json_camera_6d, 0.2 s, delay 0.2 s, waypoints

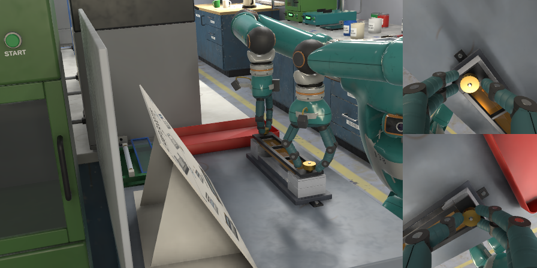R 167 -18 1355, 6 95 32, 28 -32 91, 17, tips 0 -17 144, 12 16 146, -12 18 146. L 239 63 1106, 6 95 31, -90 -9 43, 33, tips 0 26 146, 12 -24 147, -12 -25 147. Base. Camera 1334, -6 -95 -32
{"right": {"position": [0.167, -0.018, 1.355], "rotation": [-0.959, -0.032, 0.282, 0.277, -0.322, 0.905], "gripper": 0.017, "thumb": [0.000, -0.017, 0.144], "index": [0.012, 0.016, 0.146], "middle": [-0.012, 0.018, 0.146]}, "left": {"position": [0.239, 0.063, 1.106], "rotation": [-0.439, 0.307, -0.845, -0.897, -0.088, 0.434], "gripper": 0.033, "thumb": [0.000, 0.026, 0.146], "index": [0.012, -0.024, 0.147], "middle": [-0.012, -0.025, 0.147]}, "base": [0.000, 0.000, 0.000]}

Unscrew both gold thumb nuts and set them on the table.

{"right": {"position": [0.167, -0.018, 1.354], "rotation": [-0.955, -0.035, 0.296, 0.291, -0.318, 0.902], "gripper": 0.003, "thumb": [0.000, 0.004, 0.134], "index": [0.012, -0.001, 0.139], "middle": [-0.012, 0.001, 0.139]}, "left": {"position": [0.239, 0.063, 1.105], "rotation": [-0.983, 0.107, -0.147, -0.173, -0.302, 0.937], "gripper": 0.033, "thumb": [0.000, 0.026, 0.146], "index": [0.012, -0.024, 0.147], "middle": [-0.012, -0.025, 0.147]}, "base": [0.000, 0.000, 0.000]}
